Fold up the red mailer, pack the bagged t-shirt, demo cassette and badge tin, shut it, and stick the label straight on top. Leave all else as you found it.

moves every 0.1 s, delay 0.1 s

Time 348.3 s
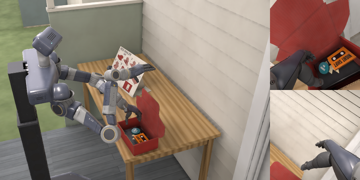C532 R514710617553576537563436544096t528499626i521608623m504611625r487614619l470610598e468747536 L498798628500600501409500458073t515497625i521409626m504409626r487409622l472408608e435754685

Rt491493498l502497502
R503510495504500504500t494509500i500491501m500491500r500490501l501494504 L496500500500502502500t500498500i500501500m500501499r500501500l500501500
R512529485510500512500t496516501i500488501m500487500r500488500l500490505 L492500499499504504500t501487500i500506500m500504499
R519542477514501518500i500487500m500487500r500489500l500490505 L489499498498506506500t500496500i500502500m500501500
R521546475516501520500t499505500i500495500m500495500r500491500 L487500498498506507500t500485499i500508500m500504500
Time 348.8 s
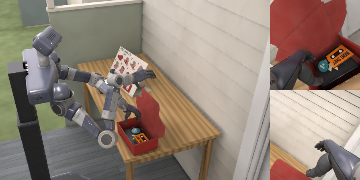C532 R517719613543578545571440537079t516501624i521596625m504596625r488597622l472596606e465754535 L496798627496600500408496461063t515490625i521413626m504412625r487410622l472409608e435754686

R521546476516501520500t499501500r500495500e471537499 L487500498498506507500t499506500i500497500m500499500l501501501
R520546477516501519500i500497500m500497500r500496500e473530500 L487499499498507507500i500497500
R520546477516500519500 L487499499498507507500t500510500l500501500
R520547476515500519500r500499500 L487500498498506507500l500499500
R520547476515501520500 L487500498498506507500
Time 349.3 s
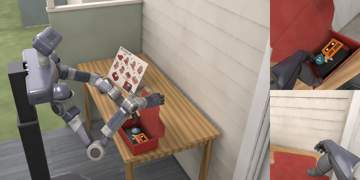C532 R528745600515571569590462521071t515504624i521589625m504590625r488590622l472591608e449774535 L488799626482598498405482474069t515495625i521411626m504411625r487410622l473410609e434755688

R520548476515501520500 L487500498498506507500l500499500
R520548476515501519500 L488500498498506507500
R520547477515501519500 L488500498498506507500
R519548477515501519500 L487500499498507507500
R519548477515501519500e511492501 L487500498498507506500
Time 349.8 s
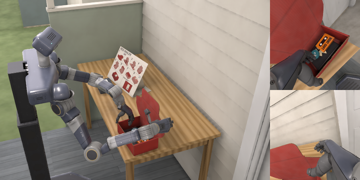C532 R538769589494551586599490513071t515504624i521589625m504590625r488590622l472591608e445780538 L482799625470595497406470484069t515495625i521411626m504411625r487410622l473409608e433756689

R515537483512501515500e513490499 L490500499498505505500
R506517492505501507500e508494500 L494500500
hold
hold
hold
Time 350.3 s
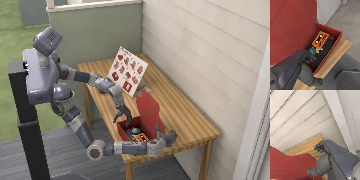C532 R544783582486534593599509512071t515504624i521589625m504590625r488590622l472591608e448777539 L478799624463593497408463492069t515495625i521411626m504411625r487410622l473409608e432756690

R499499500500500500500
hold
L500500500
hold
hold
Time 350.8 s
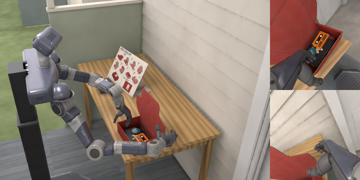C532 R544783582486534593599509512071t515504624i521589625m504590625r488590622l472591608e448777539 L478799624463593497408463492069t515495625i521411626m504411625r487410622l473409608e432756690

hold
R495499507 L499519500e497506499
R491499513 L498537499e494512498
R489499513 L498536500500500500500
R489499510 L499527501
R488499507 L498520500
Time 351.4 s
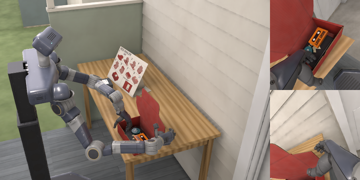C532 R541783586486534593599509512071t515504624i521589625m504590625r488590622l472591608e446780540 L478811624462593498408462492069t515495625i521411626m504411625r487410622l473409608e430760689

R486499503 L498514500
R478500494 L499507500
R471501487
R467502486500498500500 Li500496500
R466504490500497500500 Li500495500
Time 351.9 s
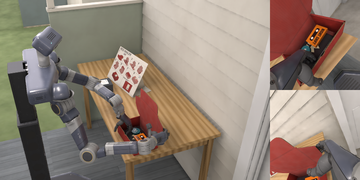C532 R533784585486534593599509511070t515504624i521589625m504590625r488590622l472591608e437785541 L479817624464593497407464492068t515495625i521414626m504411625r487410622l473409608e428763689

R465506497 L497504501
R465506505500502501500r500497500 Li500493500m500498501
R470501517500508504500m500498500r500497500
R477496527499513506500i500499501 Li501492499
R487492533500515506500i500498501m499497501r499500500 Li501491499m500498500
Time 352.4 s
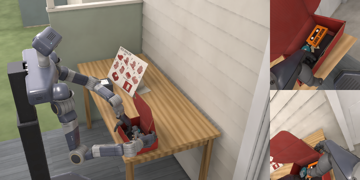C532 R514786585490534594599511507072t515504624i521591625m504591625r488590622l472591608e421794548 L479817623464593497407464492068t515495625i521414626m504411625r487410622l473409608e428763689

R496489536501516505500i500497501r500501500 Li501491499
R503490537500516503500i500496500m500499500 Li501491499
R507492537500514500500i501495500m500501499
R512495536500512499500i501494500 Li501491499
R517498534500511500500m500501500e511499495 Li501490499
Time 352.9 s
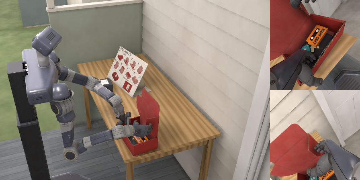C532 R513782603516534593596518477071t515504624i520591625m504588625r488590622l472591608e410797560 L479817624464593497407464492069t515495625i521413625m504411625r487410622l473409608e428763689

R522500531501508500500
R523502527501506499500
R514501517 Lm499499501
R504500507i500501501 Li500490499
Ri500502501
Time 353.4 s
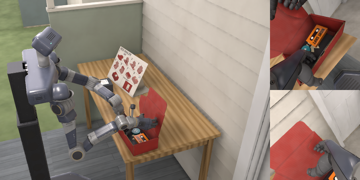C532 R524782617529533590592517464069t515504624i521586625m504590625r488590622l472591608e418796557 L479817624464593497407464492069t515495625i521412625m504410625r487410622l473409608e428763689

Ri500503500
R498500500i500503500 Lm500499501
R487500494i500504500
R474500488i500504500 Li501491500
R468499486i500503499
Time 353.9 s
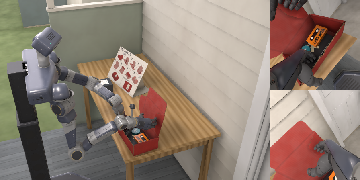C532 R521782616529533590592517464070t515504624i521588626m504590625r488590622l472591608e415797558 L479817623464593497407464493070t515495625i521411625m504411626r487410622l473409608e428763689

R468500485 L497503501
R467500485 L498491501m500499500
R466500485 L499476501i500492499
R465499484i500499500 L499462500i499502500m500501499e510482502
R465499484 L498459500i499507500
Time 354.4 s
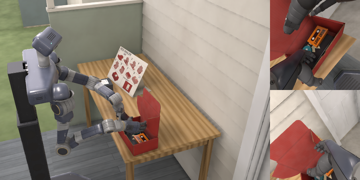C532 R504782608529533590592518464071t515504624i521591625m504589625r488590622l472591608e394798571 L479812624463593497407463492075t515496625i522402625m504410626r487410622l473409608e429762689

R477499490i500499500 L498473500i500508501
L498491500i500505500
Ri500499500 L500499500
hold
hold
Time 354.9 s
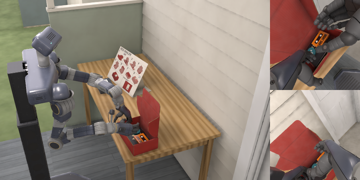C532 R494782603529533590592517464071t515504624i521590625m504589625r488590622l472591608e385795579 L478800624463593497408463492070t515496625i521411625m504411625r487410622l473409608e432756690

hold
L498499500
L498499500
hold
hold
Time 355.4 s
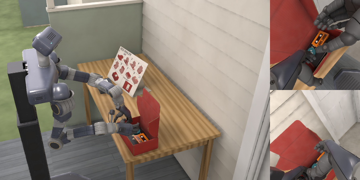C532 R494782603529533590592517464070t515504624i521589625m504589625r488590622l472591608e385795579 L478800624463593498408463492070t515496625i521411625m504411625r487410622l473409608e432756690

R509491509492493500500 L501483506495493494500
R519482518485485499500 L503466512489486489500
R519484520482482499500 L502465517487484487500
R514490519482481499500 L499473520487484487500e478511527
R508496518482481499500e558489464 L496481523487485488500e473515526
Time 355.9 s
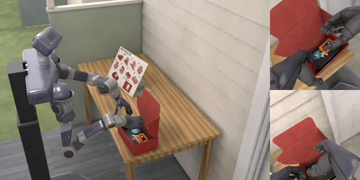C532 R501777610510552585598511482070t515504624i521589625m504589625r488590622l472591608e406798563 L480788628481595477405476478070t515496625i521411625m504411625r487410622l473409608e428759697

R503501517481481498500 L494486525487485488500e468520523
R499507514481481498500 L493492527488485488500
R496511511481481499500 L494496529488485488500
R493515507482481499500 L496500531487485487500
R491517503482481499500 L497503532487485487500
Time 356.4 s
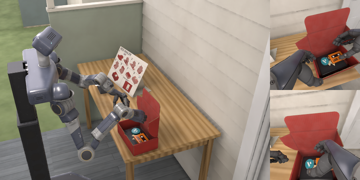C532 R501782617483579559598509516070t515504624i521589625m504589625r488590622l472591608e432791549 L479782643513587453411489455070t515496625i521411625m504411625r487410622l473409608e408771709

R489518499481481498500 L499505533487484487500e444532493
R489519494481481498500 L503507533487483487500e445530483
R489519489482481499500 L510507532486483486500e452528472
R489517484482480499500 L517506529486483486500e464523467
R491516478481481499500 L525505526487483486500e482516469
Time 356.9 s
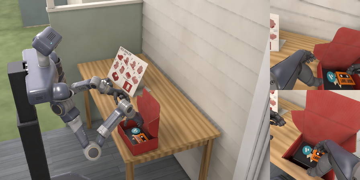C532 R496792613471593523588517544070t515504624i521589625m504589625r488590622l472591608e441785545 L483784659546567443425495434070t515496625i521411625m504411625r487410622l473409608e378788702

R492514473481481499500 L533503522487483486500e499510476
R494511468482481499500 L541499516487484487500e517503488
R496508466483482499500 L546495511488485488500e531497497
R498504476488488499500 L532495505492490492500
L512497501
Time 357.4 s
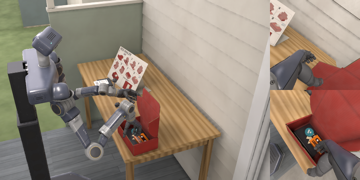C532 R492800594473593477567536565070t515504624i521589625m504589625r488590622l472591608e445780539 L506784670578537449448492415070t515496625i521411625m504411625r487410622l473409608e380792693

R498499499
R498499501500500500500 L498498500
hold
R499499500
hold
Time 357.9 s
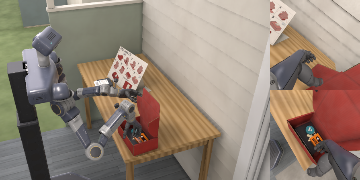C532 R492800593473593474566537565070t515504624i521589625m504589625r488590622l472591608e445779538 L507783670579535450450491414070t515496625i521411625m504411625r487410622l473409608e383792692

L500499500
hold
hold
R499519500 L502500493
R499537500e482512500 L505500486
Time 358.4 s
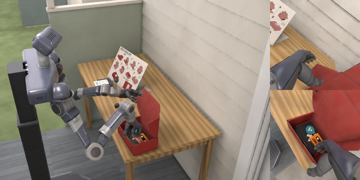C532 R492800593474593474566537565070t515504624i521589625m504589625r488590622l472591608e445779538 L507783670579535450450491414070t515496625i521411625m504411625r487410622l473409608e383792692

R499537500 L504499484
R499527500 L500499486
R498520501 L497499488
R498514501 L493499488
R499507500 L481500488
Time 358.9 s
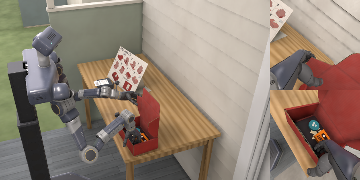C532 R492817594473593475566537565069t515504624i521588625m504589625r488590622l472591608e437785539 L508783662579535450450491414070t515496625i521411625m504411625r487410622l473409608e386792691

L470501486500501500500
Ri500503501 L467501485500502500500e468511476
Ri500504501 L469503482500503500500
Rm500503501 L472505479500505500500
R498505498i500506500 L476506474500506500500r501503500
